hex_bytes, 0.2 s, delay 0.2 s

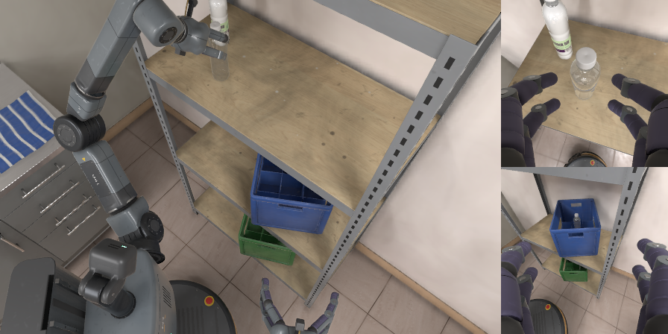R 104 969 200, 18 46 87, 98 1 -20, 151, tips 22 -87 176, 22 87 176, -22 87 176, -22 -87 176. L -135 723 852, 29 73 62, 91 0 -42, 78, tips 22 49 176, 22 -49 176, -22 -48 176, -22 48 176. Camera 2132, -1 86 52, 100 2 0

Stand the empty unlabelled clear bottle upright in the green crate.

8008008008008008000008008008008008008008008008008008008008388028CD7FE7C77FA7BF800800800800800800800800800800800800
